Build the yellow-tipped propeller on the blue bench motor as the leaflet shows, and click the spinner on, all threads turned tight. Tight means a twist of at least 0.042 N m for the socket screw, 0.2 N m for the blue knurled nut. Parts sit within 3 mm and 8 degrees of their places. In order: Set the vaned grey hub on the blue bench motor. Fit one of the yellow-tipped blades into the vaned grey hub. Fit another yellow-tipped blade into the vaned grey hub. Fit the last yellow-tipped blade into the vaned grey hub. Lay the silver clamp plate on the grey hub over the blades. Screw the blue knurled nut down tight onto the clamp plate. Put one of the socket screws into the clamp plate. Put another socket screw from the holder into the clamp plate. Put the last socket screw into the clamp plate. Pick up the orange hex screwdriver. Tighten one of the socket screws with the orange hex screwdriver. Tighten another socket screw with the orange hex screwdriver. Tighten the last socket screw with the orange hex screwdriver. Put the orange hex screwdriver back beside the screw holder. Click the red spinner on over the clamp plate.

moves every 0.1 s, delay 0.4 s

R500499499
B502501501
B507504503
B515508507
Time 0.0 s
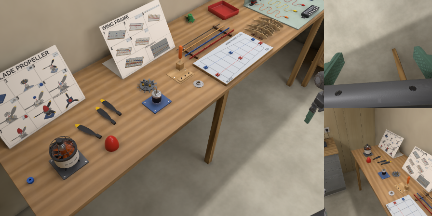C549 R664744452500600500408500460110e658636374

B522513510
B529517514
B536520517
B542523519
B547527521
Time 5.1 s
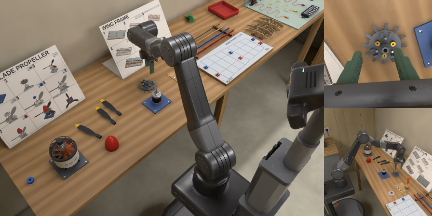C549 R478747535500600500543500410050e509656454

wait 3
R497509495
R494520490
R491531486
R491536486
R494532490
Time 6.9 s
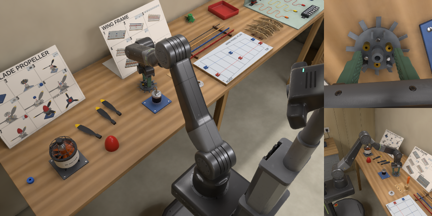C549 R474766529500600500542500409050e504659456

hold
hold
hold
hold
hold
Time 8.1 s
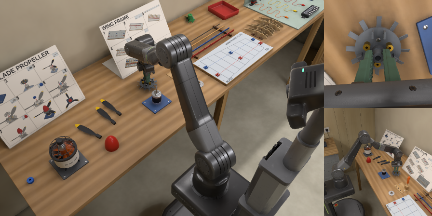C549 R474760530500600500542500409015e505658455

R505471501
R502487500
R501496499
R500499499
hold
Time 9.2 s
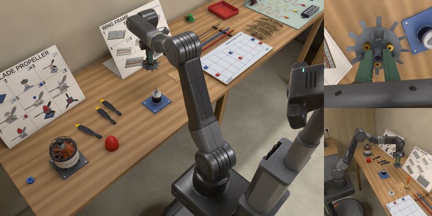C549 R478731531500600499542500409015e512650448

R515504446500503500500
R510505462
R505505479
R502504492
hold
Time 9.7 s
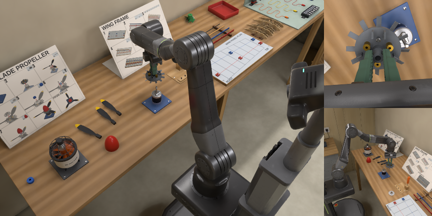C549 R484733509500600500538500407015e520640431

R500499500500501500500
hold
hold
R501500499
R501502499
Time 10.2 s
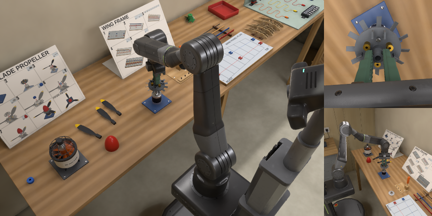C549 R487735498500600500537500407015e524636423

R501504499
R500505499
R500505499
R501505499
R501505499
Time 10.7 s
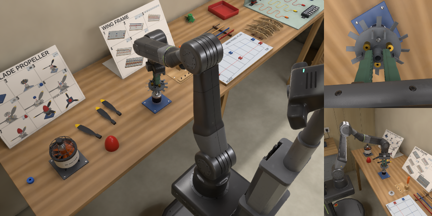C549 R487736499500600500536500407015e524636424

R501505499
R500505499
R500504499
R500504499
R501505499
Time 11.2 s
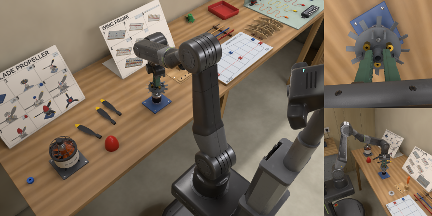C549 R487739499500600500536500407015e523637425

R501505499
R501505499
R501505499
R501505499
R501505499
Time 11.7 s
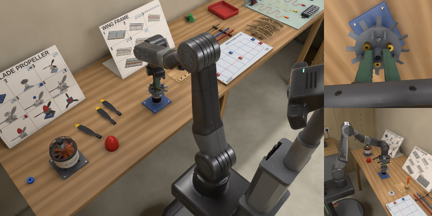C549 R487742499500600500536500407015e522637426

R501505499
R501505499
R501505499
R501505499
R501505499
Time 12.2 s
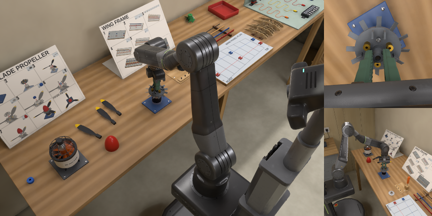C549 R487745499500600500536500407015e521638427

R501505499
R501505499
hold
R501499499
hold
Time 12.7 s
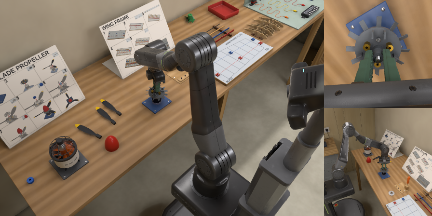C549 R487748499500600500536500407015e520639428

hold
hold
hold
hold
R501500499500500499525
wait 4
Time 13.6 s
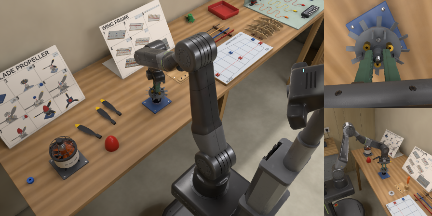C549 R487748498500600500536500407015e520639428

hold
hold
hold
R500490499
R500481499
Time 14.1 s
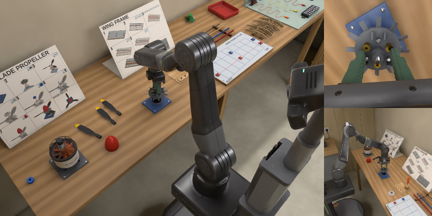C549 R487748498501600500536500407040e520639428

R500476499
R499477498500502500490
R491485495500507500500
R482494492500513500500
R474503488500518500500
R468509486500522500500
R461516482500528500500
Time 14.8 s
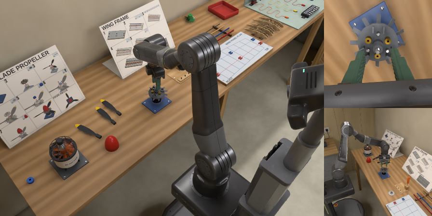C549 R487740498501600500535500406040e522637425

R455523480500532500500
R451526478500535500500
R451527478500535501500
R454525479501533501500
R459523482500530501500
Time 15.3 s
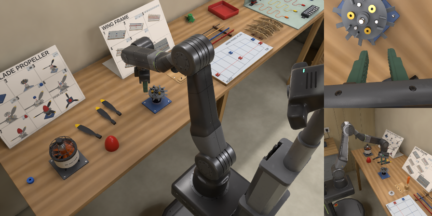C549 R472742492501600500499500400030e516639424

R471516487500522500500
R483509492500513500500
R493503495500506501500
R498501499
hold
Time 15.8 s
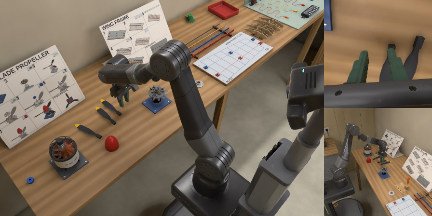C549 R447756481501600500442501418030e500645426

hold
hold
hold
hold
R502499500
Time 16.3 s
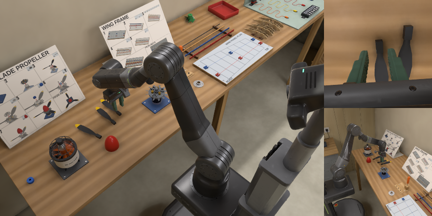C549 R442759479501600500433500426030e496647426

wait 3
R499505500501501498500
R498512500502501496500
R497518499502501495500
R498520499502501495500
R500518500502501496500
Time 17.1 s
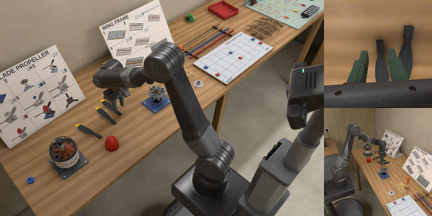C549 R442759479501600500433500426030e496647426

R501513500
R501506500
hold
hold
hold
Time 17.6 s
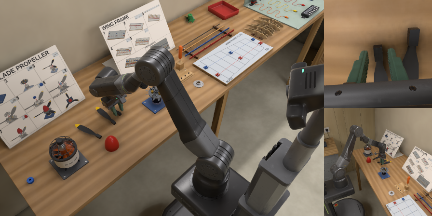C549 R441768479509600503431509428030e489652428

R501499499500500500470
hold
hold
hold
hold
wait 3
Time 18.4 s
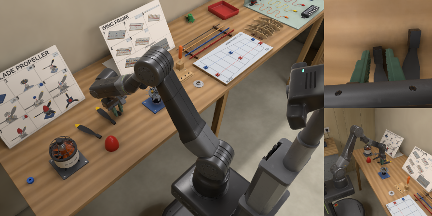C549 R441769479509600503431509428024e488653428

R501492500
R502484501500501500500
R507480502500506501500
R513481504500514501500
R522478507500524501500
R528474510500532501500
R532472512500536502500
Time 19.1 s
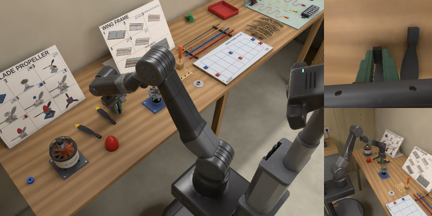C549 R441765479509600503430509429013e489652427

R533472512500538502500
R533471512500538501500
R533471512500537501500
R532472512501537501500
R532474512501537501500
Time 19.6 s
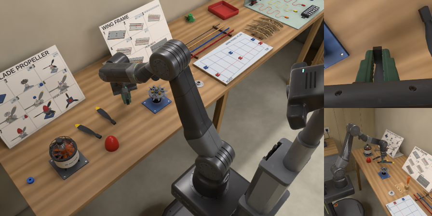C549 R453754484507600499406507467013e501645427

R532480511501537500500
R530487511502535500500
R524494509502528500500
R517498506501519500500
R511500504501512500500
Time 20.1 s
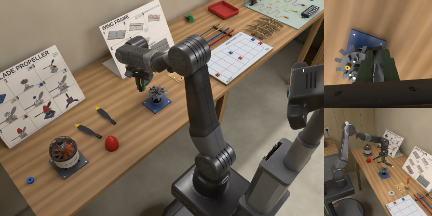C549 R471738491502600497409504542013e515639424

R508500503501509500500
R510499503501511500500
R514499504501516500500
R521499507501523500500
R524501509501527500500
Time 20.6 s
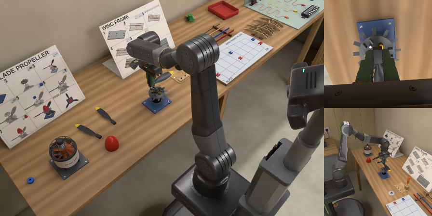C549 R481736495501600498433502574013e521637424

R521507508501523500500
R513514504501515500500
R506519501501507500500
R502519500
R501512499
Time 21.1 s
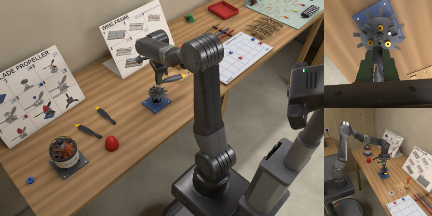C549 R490736499500600499461501592013e524636424

hold
hold
R500499499
hold
hold
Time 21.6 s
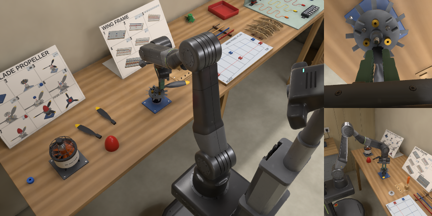C549 R493745500500600500475500597013e523638427

R500500499
R499500499
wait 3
R501503499
R501507499
R501508499
R501506499
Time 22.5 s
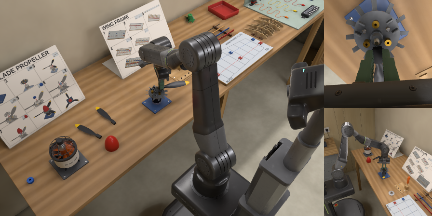C549 R493745500500600500474500597013e523638427

R501504499
R500503499
hold
hold
hold
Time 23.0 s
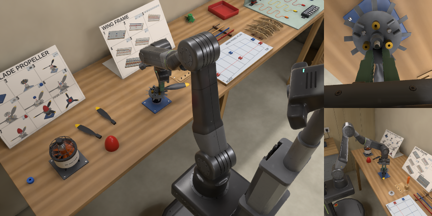C549 R493748500500600500474500597013e522638429

R501500499500500500510
R501500499500500500508
hold
hold
hold
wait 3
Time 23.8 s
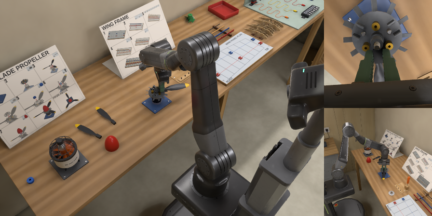C549 R493749500500600500474500597021e522638429

R500491500
R500481500
R500474499
R499475497500498500509
R492483494500491500500
R484493490500483500500
R479499486500478500500
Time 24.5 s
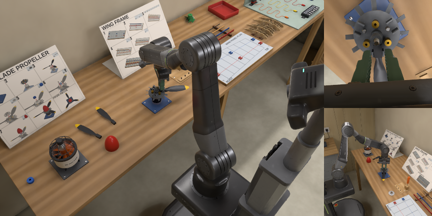C549 R493744500500600500474500597021e523638427

R479500485500477500500
R484500489500482500500
R488500492500487500500
R485504490500483500500
R478509485500476501500
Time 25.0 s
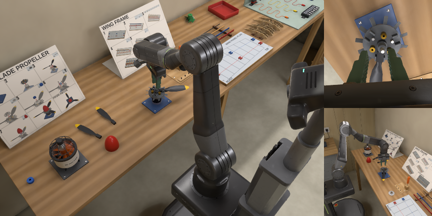C549 R486738495500600500450500587030e523636423

R471512481499469501500
R467514478500464500500
R465515477500462500500
R465515477500463500500
R465515478500463501500
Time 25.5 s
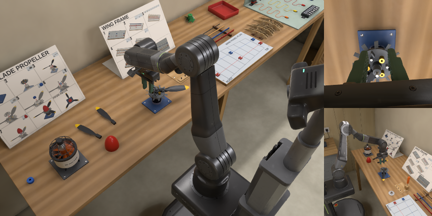C549 R476741489500600500422500563030e520637421

R465515478500462501500
R466515478500462500500
R466515478500463500500
R467514478499464501500
R469513479499466501500
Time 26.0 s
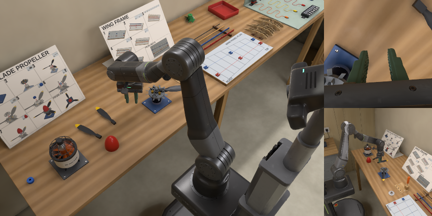C549 R457749477500600500400500497030e510639420

R477510485500474501500
R486506490500483500500
R494502495500492500500
hold
hold
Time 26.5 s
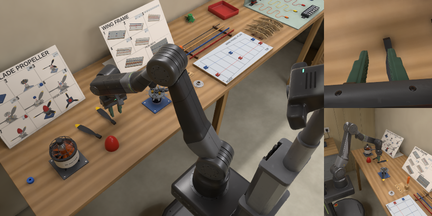C549 R439757466500600500423500437030e498644419

hold
hold
hold
R502499501
hold
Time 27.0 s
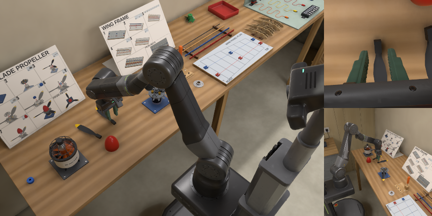C549 R437759464500600500430500429030e495645418

R502499500
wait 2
R500505500501500498500
R499512500502500496500
R498518500502501495500
R499520500502501495500
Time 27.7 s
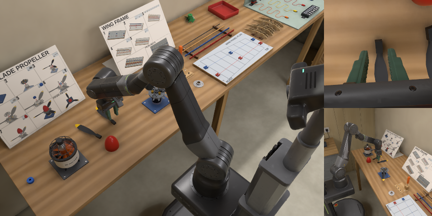C549 R437758465500600500430500429030e496645419

R500518500
R501513500
R502506500500500500500
hold
hold
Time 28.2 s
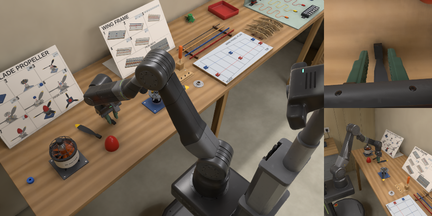C549 R436767465508600503429508430030e489649420

hold
R501499500500500500470
hold
hold
hold
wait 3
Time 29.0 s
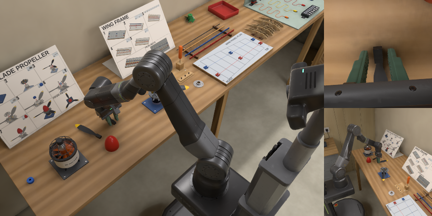C549 R436769465508600503429508430030e487651421

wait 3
R501491500
R501483500
R503483502
R507487504
R512487509
R519483513500500501500
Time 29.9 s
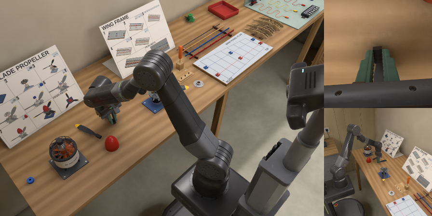C549 R436767465508600503429508430013e488650420

R527478520
R534475526499500502500
R540472532499500502500
R545470535500500502500
R547469536500500502500
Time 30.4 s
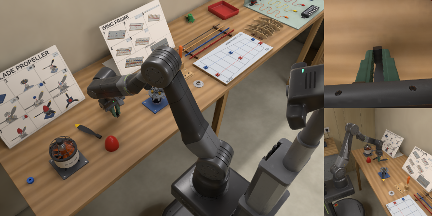C549 R442759470507600503429507430013e494646420

R547470536499500502500
R545473535499500502500
R543478533500500502500
R535486526
R525495519500500501500
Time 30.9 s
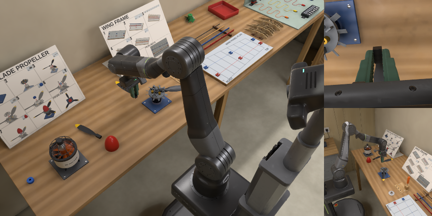C549 R464743488503600501429503429013e510640423

R514506510
R506513504
R502518500
R501520499
R500514499
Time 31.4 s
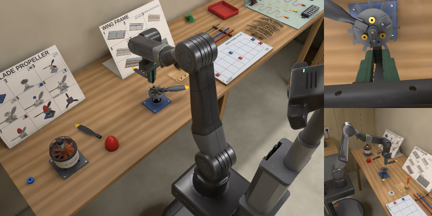C549 R482736502500600500429500429013e520638427

hold
hold
hold
hold
hold
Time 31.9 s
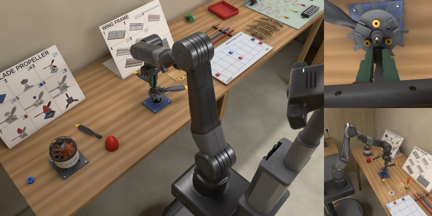C549 R483744503500600500429500429013e518640430

R500499499
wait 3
R501504498
R501508498
R500508499
R500505499
R501504499
R501504499
R500502499
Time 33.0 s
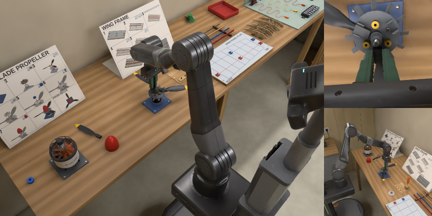C549 R483746503500600500429500429013e518640431

hold
hold
R501499499500500500510
R501499499500500500508
hold
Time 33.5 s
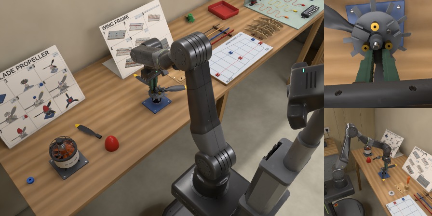C549 R483749503500600500429500429013e517641432

hold
hold
hold
hold
hold
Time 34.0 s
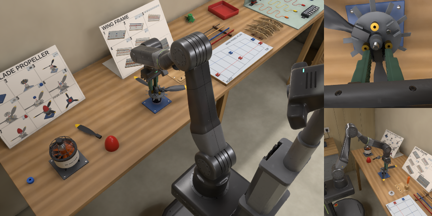C549 R483749503500600500429500429021e517641432

R500490499
R500481498
R498475496
R494476493500499500509
R482485482500497500500
R470497470500496500500
R460507461500495500500
R457514457500494500500
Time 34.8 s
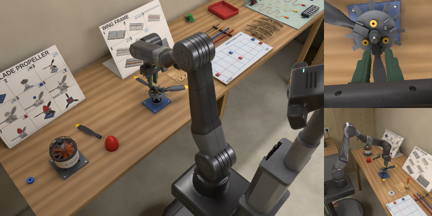C549 R482741502500600500429500429021e519639429

R455517455500494500500
R455517455499494500500
R455516456499494501500
R455517456500494501500
R455517456500495501500
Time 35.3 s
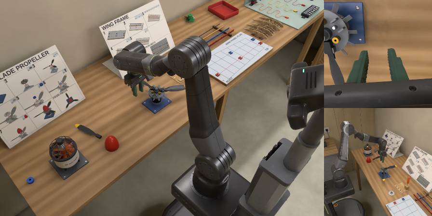C549 R464743484500600500436501423030e515638422

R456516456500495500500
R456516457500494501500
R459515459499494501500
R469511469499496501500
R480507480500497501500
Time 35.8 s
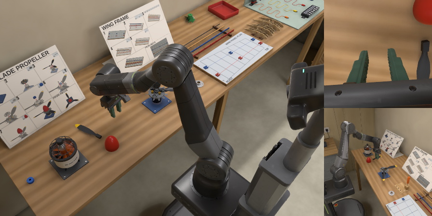C549 R442751462500600500443501418030e503641415

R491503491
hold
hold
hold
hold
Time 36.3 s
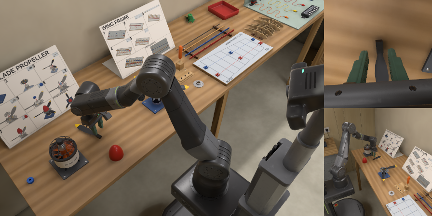C549 R423758444500600500451500413030e490646409

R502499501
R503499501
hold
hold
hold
